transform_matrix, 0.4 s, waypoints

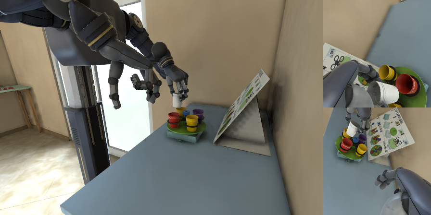R 407 -214 244, 0 0 -100, 50 87 0, 70, tips 15 4 124, 24 89 125, 6 89 125, -10 40 66, -21 39 60. L 382 111 175, 8 16 -98, -87 50 1, 40, tips 15 -19 124, 23 -74 125, 6 -74 125, -10 -43 56, -22 -42 51. Base. Camera 634 -495 336, -46 83 -30, 88 47 -4
right matrix: -0.866 0.500 -0.003 0.407 0.500 0.866 -0.001 -0.214 0.002 -0.003 -1.000 0.244; gripper: 0.070; thumb: 0.015 0.004 0.124; index: 0.024 0.089 0.125; middle: 0.006 0.089 0.125; ring: -0.010 0.040 0.066; little: -0.021 0.039 0.060
left matrix: -0.494 -0.865 0.085 0.382 -0.850 0.501 0.163 0.111 -0.184 0.009 -0.983 0.175; gripper: 0.040; thumb: 0.015 -0.019 0.124; index: 0.023 -0.074 0.125; middle: 0.006 -0.074 0.125; ring: -0.010 -0.043 0.056; little: -0.022 -0.042 0.051
base: 0.000 0.000 0.000

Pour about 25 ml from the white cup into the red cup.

right matrix: -0.866 0.500 -0.003 0.407 0.500 0.866 -0.001 -0.214 0.002 -0.002 -1.000 0.244; middle: 0.006 0.090 0.125
left matrix: -0.596 -0.797 0.096 0.351 -0.787 0.604 0.128 0.046 -0.160 0.000 -0.987 0.168; gripper: 0.024; thumb: 0.015 -0.030 0.122; index: 0.023 -0.068 0.124; middle: 0.006 -0.068 0.124
